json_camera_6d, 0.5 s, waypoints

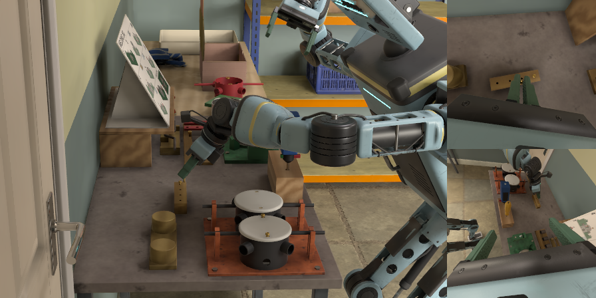R 182 -303 2039, -32 85 -42, -91 -40 -12, 110. L -98 58 1834, -56 69 46, 32 -33 89, 8. Camera 1630, 2 -93 -37
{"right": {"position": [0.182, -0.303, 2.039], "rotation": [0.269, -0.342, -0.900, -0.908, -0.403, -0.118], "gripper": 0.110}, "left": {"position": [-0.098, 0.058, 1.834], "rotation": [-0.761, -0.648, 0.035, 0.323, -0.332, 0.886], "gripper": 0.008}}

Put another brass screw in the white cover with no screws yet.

{"right": {"position": [0.183, -0.303, 2.039], "rotation": [0.269, -0.341, -0.901, -0.908, -0.403, -0.118], "gripper": 0.110}, "left": {"position": [0.033, 0.056, 1.698], "rotation": [-0.793, -0.604, -0.080, 0.173, -0.349, 0.921], "gripper": 0.000}}
